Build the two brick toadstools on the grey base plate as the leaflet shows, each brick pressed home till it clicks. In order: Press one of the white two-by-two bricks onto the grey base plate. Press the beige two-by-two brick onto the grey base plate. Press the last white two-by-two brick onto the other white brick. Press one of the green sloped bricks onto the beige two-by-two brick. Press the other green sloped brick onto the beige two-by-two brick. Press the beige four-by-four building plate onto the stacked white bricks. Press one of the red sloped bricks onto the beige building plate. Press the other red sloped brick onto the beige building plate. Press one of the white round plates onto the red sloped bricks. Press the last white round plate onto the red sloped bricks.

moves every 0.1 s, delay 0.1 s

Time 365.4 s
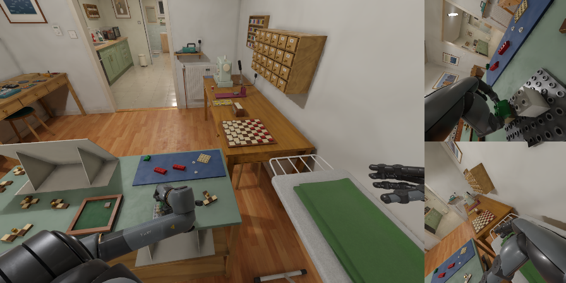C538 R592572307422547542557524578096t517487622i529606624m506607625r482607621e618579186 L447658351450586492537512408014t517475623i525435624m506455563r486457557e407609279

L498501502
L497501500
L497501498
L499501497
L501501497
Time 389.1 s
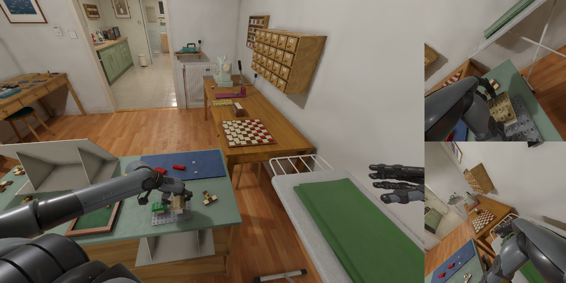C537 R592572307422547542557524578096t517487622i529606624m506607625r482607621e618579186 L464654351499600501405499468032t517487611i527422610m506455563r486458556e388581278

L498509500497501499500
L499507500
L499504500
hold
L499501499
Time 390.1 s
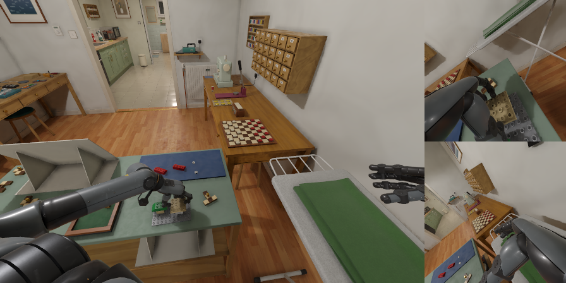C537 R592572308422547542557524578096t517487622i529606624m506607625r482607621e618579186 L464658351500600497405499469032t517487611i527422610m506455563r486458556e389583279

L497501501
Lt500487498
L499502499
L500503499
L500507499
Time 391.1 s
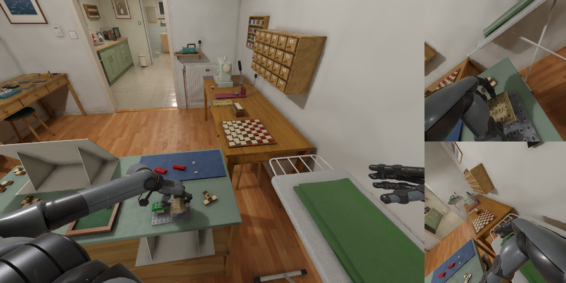C537 R592572308422547542557524578096t517487622i529606624m506607625r482607621e618579187 L464659352500600498405500468032t516487610i527422609m506455563r486458556e389584280

L499510498
L499510499
L499507499
L499504499
L500503499
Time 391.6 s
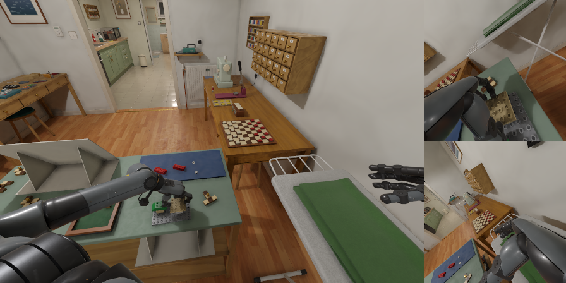C537 R592572308422547542557524578096t517487622i529606624m506607625r482607621e618579187 L464659352500600497405499468032t516487610i527422609m506455563r486458556e389583280

hold
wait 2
L500503499t501488498
L500502499t501492500i499507500m500500502r500500502
L500501499t501498503i500500505m500500506r500502506
L500500499t500504505i500495507m500502509r500501507
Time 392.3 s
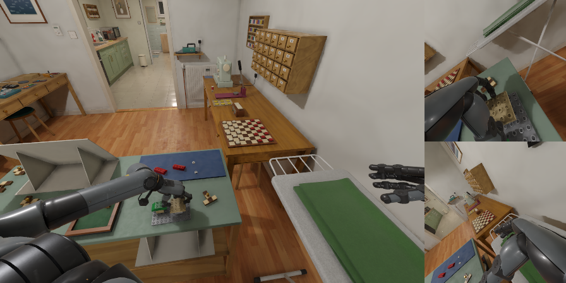C537 R592572308422547542557524578096t517487622i529606624m506607625r482607621e618579186 L464658351500600497405499468031t516486610i527422610m506455564r486458557e389583280

L500500499t500505504i500493506m500501508
L499500499t501506503i501491505m500500506r500501505
L499492499t501504502i501492504
L500481500t500501501i500492503
L501473501i500499500r500500501
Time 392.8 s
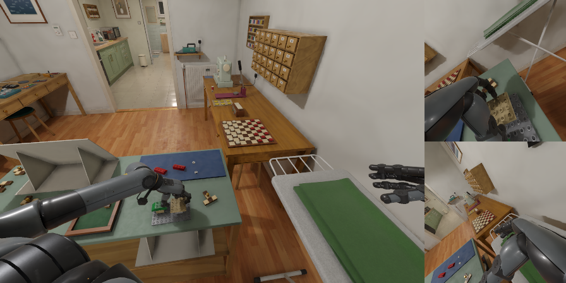C538 R592572307422547542557524578096t517487622i529606624m506607625r482607621e618579186 L463656351500600497405500468039t517492616i527415618m506456574r487460566e389582279

L500472500i500502498
L500482499t500500499i500503498
L500494500i500502499
hold
hold
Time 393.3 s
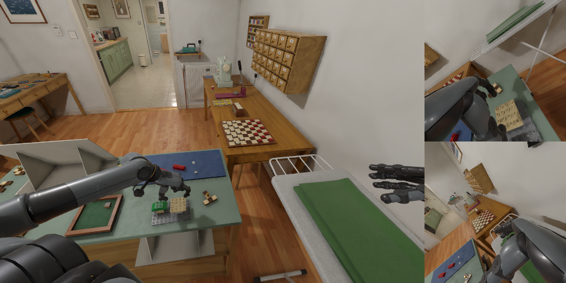C537 R592572308422547542557524578096t517487622i529606623m506607625r482607621e618579186 L463645351500600498405499468039t517491616i527416617m506456575r487460567e387577278

hold
Lt500502502i500497503
Lt500508506i501490507
Lt500516507i501487507
Lt500517505i501486504
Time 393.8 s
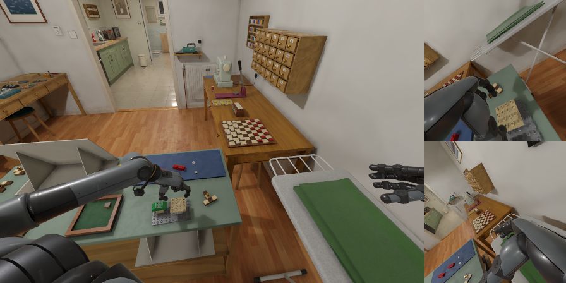C537 R592572308422547542557524578096t517487622i529606624m506607625r482607621e618579186 L464645351500600497405499469044t517494618i527412620m506456575r487460567e387577278

Lt500513501
Li500493499
Lt500503499
hold
Li500499500
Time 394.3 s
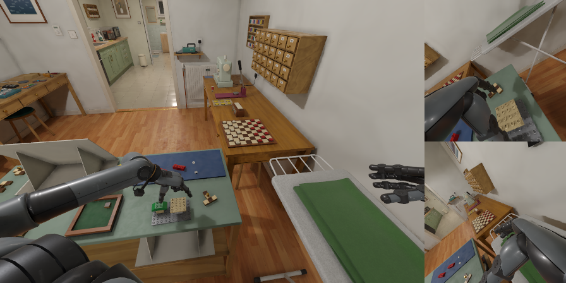C538 R592572307422547542557524578096t517487622i529606624m506607625r482607621e618579186 L464645351500600497405499469070t517512622i529396624m506456575r487460567e387577278

L499500505501501500500t500489502i499510502
L497499515504503501500
L494498526507506501500i499508501
L492496537510508501500t500496500i500504499
L490496545513510501500t500496500i500502500
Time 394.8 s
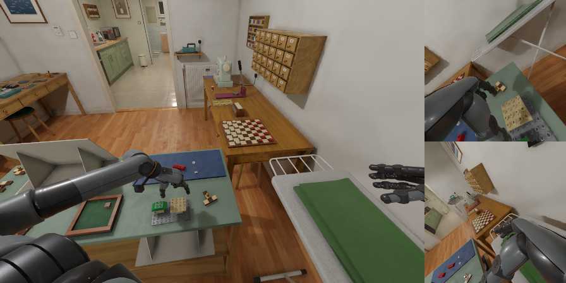C537 R592572308422547542557524578096t517487622i529606624m506607625r482607621e618579186 L462645358499600503404500473056t517503624i528405625m506456575r487460567e388578282

L490496549514511501500t500487501i499511501m500500498r500500498
L490496551515511500500t500501500i500501500m500501500r500500501
L489496551515511500500t500503500i500499500m500500501r500500501
L488498551515511499500m500500501r500500501
L489502551515511498500
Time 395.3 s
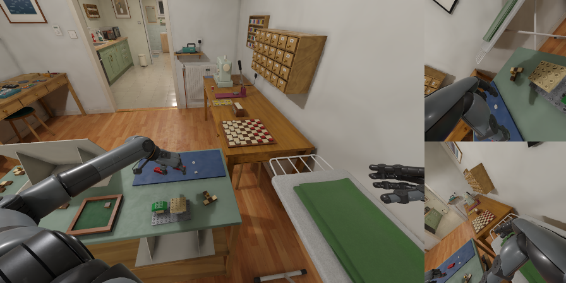C538 R592572307422547542557524578096t517487622i529606624m506607625r482607621e618579186 L457643385502596528400504494049t517498624i528409625m506457574r487460567e396584293

L492510546514510498500
L495520538512509499500
L498523526509507499500
L500521514
L500514506
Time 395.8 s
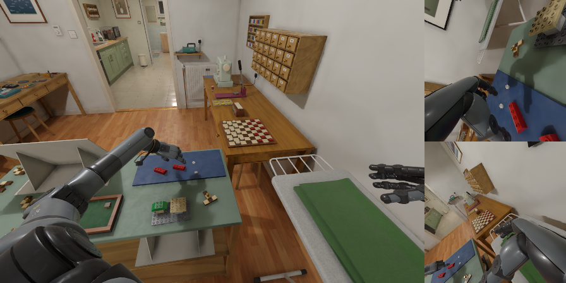C538 R592572307422547542557524578096t517487622i529606624m506607625r482607621e618579186 L454649408513587547401507514053t517501624i528407625m506456575r487460567e410593306

L500506501
hold
hold
hold
L501511503
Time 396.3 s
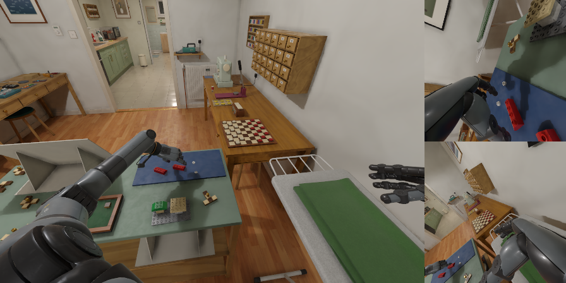C538 R592572307422547542557524578096t517487622i529606624m506607625r482607621e618579186 L454653410513587548401507514053t517501624i528407625m506456575r487460567e413594307

L502522505500499500500
L503524505
L502518504
L501510502
hold
